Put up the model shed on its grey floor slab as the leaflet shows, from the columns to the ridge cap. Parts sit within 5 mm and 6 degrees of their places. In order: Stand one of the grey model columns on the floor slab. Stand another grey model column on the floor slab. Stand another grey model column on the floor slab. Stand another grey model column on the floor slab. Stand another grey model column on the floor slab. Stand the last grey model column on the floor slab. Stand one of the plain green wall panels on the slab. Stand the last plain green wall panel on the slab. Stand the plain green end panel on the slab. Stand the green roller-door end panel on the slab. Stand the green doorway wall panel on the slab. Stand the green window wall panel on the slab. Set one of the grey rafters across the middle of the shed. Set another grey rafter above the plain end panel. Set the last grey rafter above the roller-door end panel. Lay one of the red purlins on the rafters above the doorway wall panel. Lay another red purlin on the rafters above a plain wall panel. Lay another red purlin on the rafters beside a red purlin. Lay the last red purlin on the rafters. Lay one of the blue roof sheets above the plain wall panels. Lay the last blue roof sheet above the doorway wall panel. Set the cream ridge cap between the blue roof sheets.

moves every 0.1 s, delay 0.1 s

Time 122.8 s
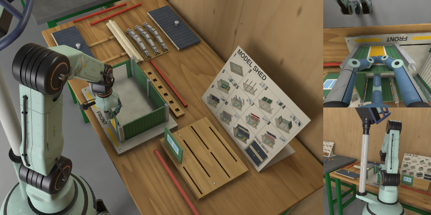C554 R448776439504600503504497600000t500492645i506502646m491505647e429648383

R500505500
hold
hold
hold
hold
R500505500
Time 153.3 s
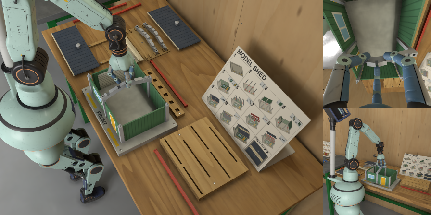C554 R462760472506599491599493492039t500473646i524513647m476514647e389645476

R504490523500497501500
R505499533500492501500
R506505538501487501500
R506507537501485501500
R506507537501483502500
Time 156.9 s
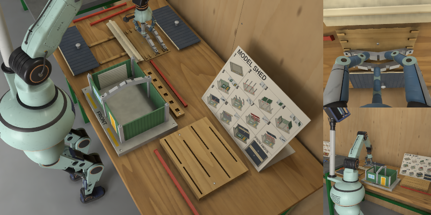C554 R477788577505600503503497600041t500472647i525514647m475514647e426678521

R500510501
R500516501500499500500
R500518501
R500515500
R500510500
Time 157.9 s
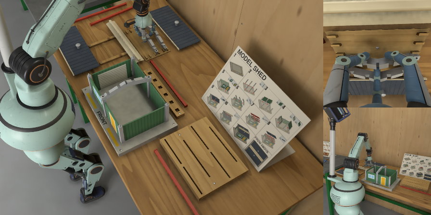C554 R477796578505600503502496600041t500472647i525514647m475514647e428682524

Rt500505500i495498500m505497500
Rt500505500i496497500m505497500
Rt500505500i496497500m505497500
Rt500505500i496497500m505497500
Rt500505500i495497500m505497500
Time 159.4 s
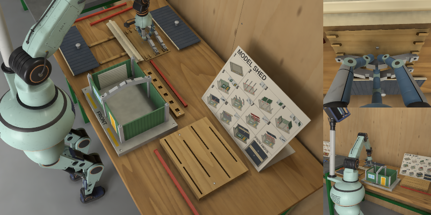C554 R477796578505600503502496600014t500485646i509503648m482508648e428682524

Rt500514493i478491485m525488485
R500496500i480494488m525487485
R500489500t500511494i480493487m524486485
R500478499
R500469498500501500500i480493486
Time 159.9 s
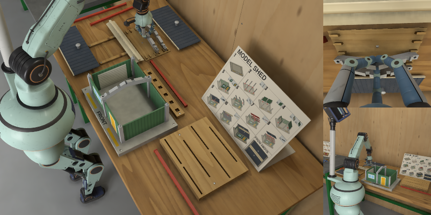C554 R477793578505600503502496600008t500489644i506499645m483509647e428681523

R503463494500504500500
R506462487500507501500
R509466478500510501500
R513473469500513501500
R517481461499515501500
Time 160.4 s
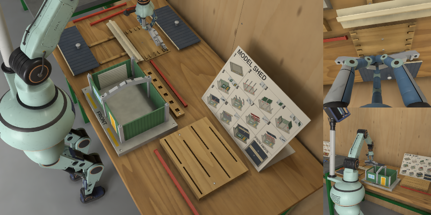C554 R480774570505600503515496599008t500489644i506499645m484509647e424672515

R520486454499516501500
R521489450499517500500
R521490449500518500500
R521490450500517500500
R521490449499517500500
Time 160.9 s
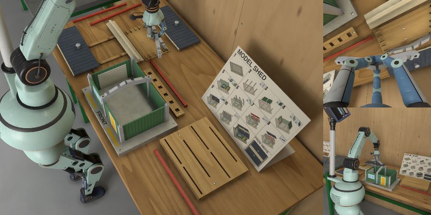C554 R491768545505600502544496589008t500489644i506499645m484509647e424665503

R519491448499517500500
R517491448499518500500
R513490448499518500500
R509490446499517500500
R504490447499517500500
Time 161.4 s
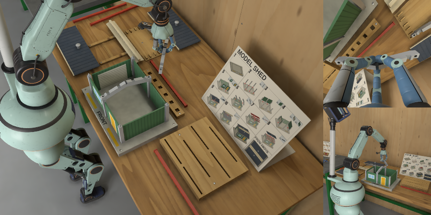C554 R500763517504600500571497570008t500489644i506499645m484509647e425661492

R499490446499517500500
R495490447499517500500
R491490447499517500500t500510495
R487490447499517500500
R483490448499517499500
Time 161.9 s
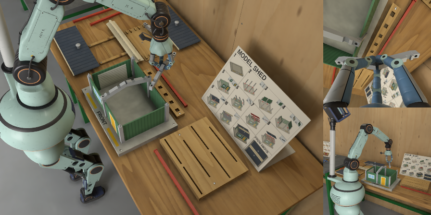C554 R498757488504600498590497544008t500489644i507498645m484509647e420656481

R482490449499517499500
R481490450499517500500
R481491450498517500500
R481491449498517500500
R481493451499516500500
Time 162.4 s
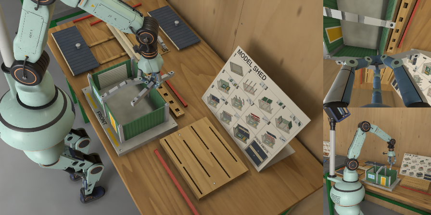C554 R489752460505600495599496514008t500489645i507498645m484509647e410651473

R483497455499512500500
R486504463499507500500
R490511473499503500500
R495515485499501500500
R498514494
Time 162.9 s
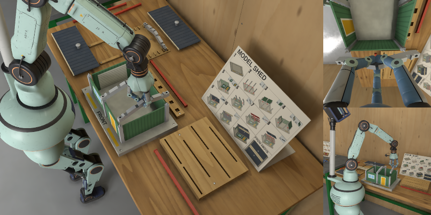C554 R481754440504600495600495498008t500489645i507498645m484509647e407649469

R500509499
hold
hold
R500500500
Rm523485484
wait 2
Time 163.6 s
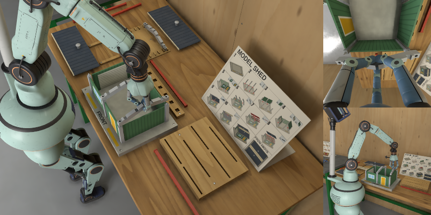C554 R481757439504600494600496498008t500489645i507498645m484509647e409650468

R500501500500504500500
R499502500501507499500
R499503500
R500502500
R500503500
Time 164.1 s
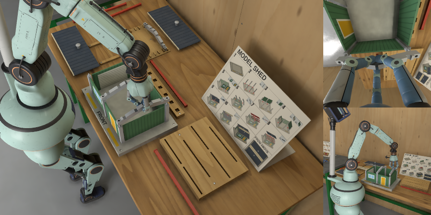C554 R481758439505600494599495491008t500489645i507498645m484508647e409650468

R500504500
R500506500
R500507500
hold
R500501500
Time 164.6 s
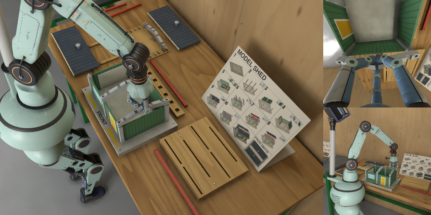C554 R481761439505600494599495491008t500489645i507498645m484508647e410650467

hold
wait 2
R500504500
R500507500t500508496i485495491m518489490
R500505500t500503499i495498497m506496497
R500502500t500499500i501501500m499500500
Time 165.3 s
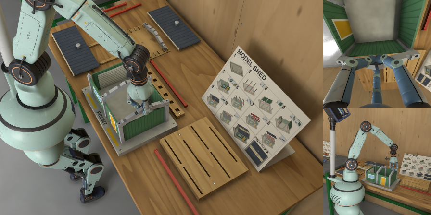C554 R481763439505600495600495491009t500488645i507498645m484508647e411651467

Rt500497500i503502500m498501500
Rt500495500i504503500m496502500
Rt500494501i512510501m496503499
Rt500495501i511512501
Rt500496501i507508501m501500500
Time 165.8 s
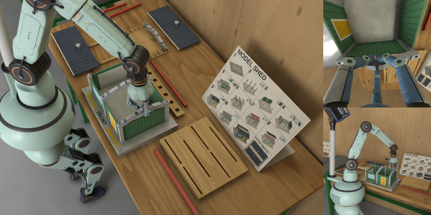C554 R481764439505600494600495492019t500483645i512502645m480511647e412651467

R500498500t500492501i507506501m498502500
R500489500t500491501i506505501m496502500
R500479501
R500474503t500497500
R501474508m499501500
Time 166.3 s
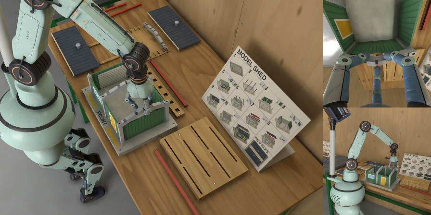C554 R481759439505600494599495492039t500472647i524514647m476514646e409650468

R501481520500498501500
R502490532500495501500
R503500542500489501500
R503506548500485501500
R503510551501483501500
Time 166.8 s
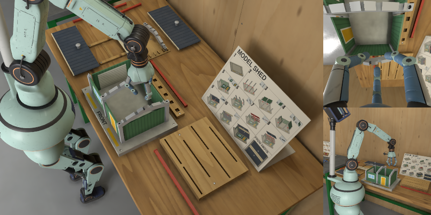C554 R482751452504600494600496500041t500472647i525514647m475514647e404648472

R503511550501483500500
R503511550501482500500
R503511551501481501500
R503511551501482501500
R503511551501482501500
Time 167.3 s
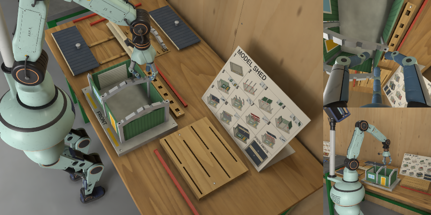C554 R483757479505600496595497532041t500471647i525514647m475514647e406649477

R503511550502482500500
R503511549502482500500
R503511550501482500500
R503511550501483500500
R503511550501483500500
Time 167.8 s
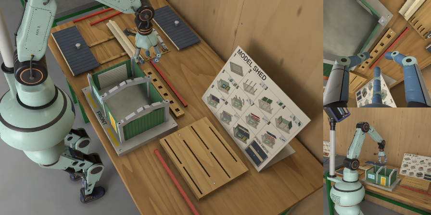C554 R484762507505600498578498562041t500471647i525514647m475514647e412653485

R503511550501482500500
R503511550501482500500
R503511551501482500500
R503511550501482500500
R503511550501482500500
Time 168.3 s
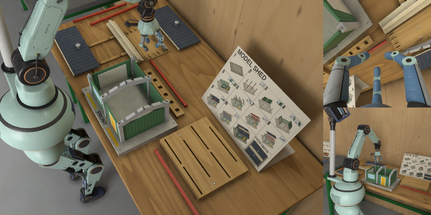C554 R486768534505600500554498584041t500471647i525514647m475514647e420660497

R502511550501482500500
R503511549501482499500
R503511551501482499500
R503512551501483499500
R503515549501484499500
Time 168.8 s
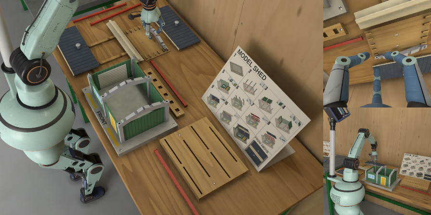C554 R487774561505600502523497597041t500471647i525514647m475514647e426671511

R502518546501486500500
R502521534501492500500
R502523523501496499500
R501518512
R500512504
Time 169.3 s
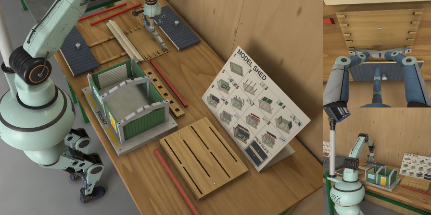C554 R488784583504600503502497600041t500471647i525514647m475514647e431685524

R500507500
hold
hold
hold
hold
R500505501
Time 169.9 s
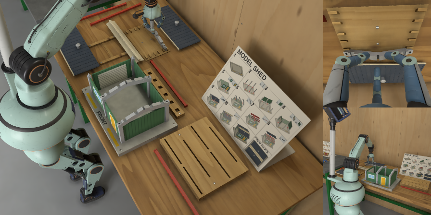C554 R488788584505600504502496600041t500471647i525514647m475514647e431687525

R500511501
R500516501
R500518501
R501515501
R500510500
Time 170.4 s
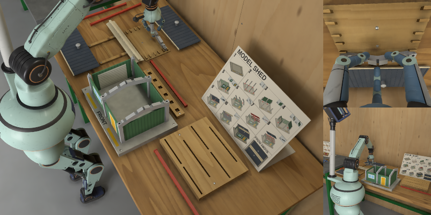C554 R488794584505600504502496600041t500471647i525514647m475514647e433690526

R500505499
hold
R500500500
Rt500505500i495497500m504498500
hold
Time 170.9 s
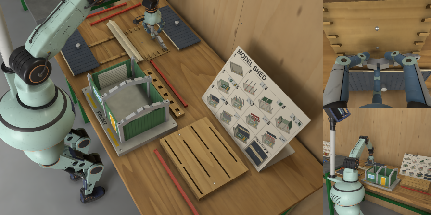C554 R488796584505600504502496600041t500472647i524514647m475514647e433691527

Rt500505500m504498500
Rt500505500i495497500m504497500
Rt500505500i495497500m504497500
Rt500505500i495497500m504498500
Rt500505500i495497500m505498500
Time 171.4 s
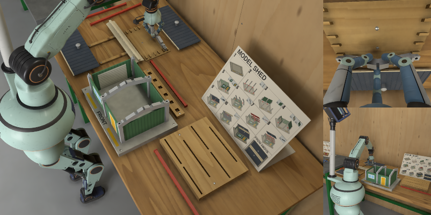C554 R488796584505600504502496600024t500481647i517510647m481510647e433691527

Rt500505500i495497500m505498500
Rt500505500i495497500m500500499
Rt500501500i494497499m500500499
Ri493497499
Ri493497499
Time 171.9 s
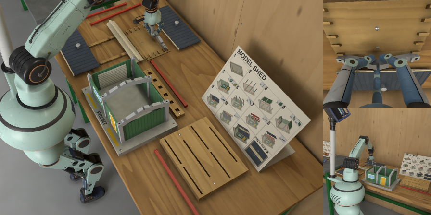C554 R488796584505600504502496600017t500486647i512506647m482510647e433691527

Rt500499500i494497499
Rt500502499i496499498
Rt500508496i489495493m511495495
Rt500514493i482491487m519490490
Rt500515492i478489484m523488487
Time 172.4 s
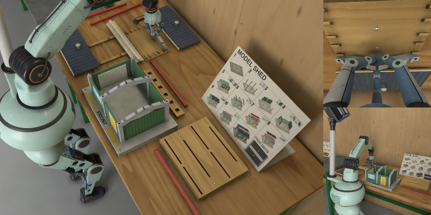C554 R488796584505600504502496600010t500489645i507502646m482510646e433691527

Ri480492486m523488487
R500496500i481492487
R500489500t500511494
R500480500500501500500i481493487
R499471499500502501500
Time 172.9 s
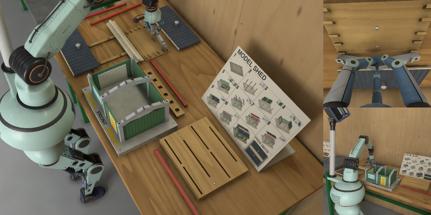C554 R488793584505600504503496600007t500491644i506501645m483509646e433690526

R498465496500506501500
R496465491500511500500
R492468486499515500500
R489472481499517501500i480494488m522487487
R486478476500517501500
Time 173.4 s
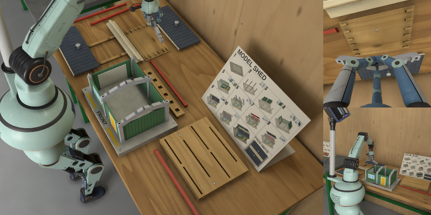C554 R485776579505600502521497598007t500491644i506501645m483510646e428680521

R485483472500517501500
R484488471499517501500
R483491471499517501500
R483492471499517500500
R483491469499517500500i480495487m522487486
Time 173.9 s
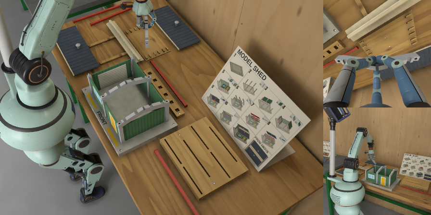C554 R477769564505600501551497586007t500491644i506501645m482509646e421667511

R483491469500517501500
R483492470500517501500
R482492470499517500500
R483492470499517500500
R483492469499517500500i480496488
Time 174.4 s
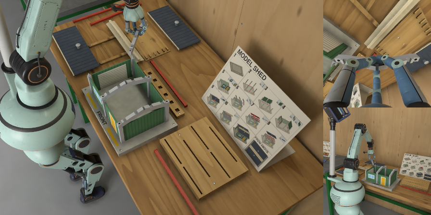C554 R468764548505600499575497566007t500491644i506501645m482509646e412656500

R483492469499517501500
R482491470499517500500
R482491470499517500500
R483492470499517500500
R483492470499517500500
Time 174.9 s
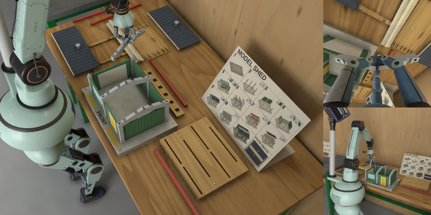C554 R458760531504600497592497538007t500491644i506501645m482509646e401649489

R483492470499517500500
R483492470499517500500
R482492469499517500500
R481492468499516499500i480497488m523488486
R482495469499512499500
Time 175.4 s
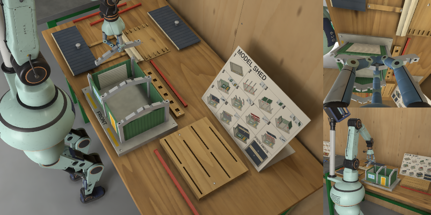C554 R449756514504600495600496507007t500491644i506501645m482509646e389645479

R484498472500507500500
R489503480500503501500
R495507490
R499507497499500500500
hold
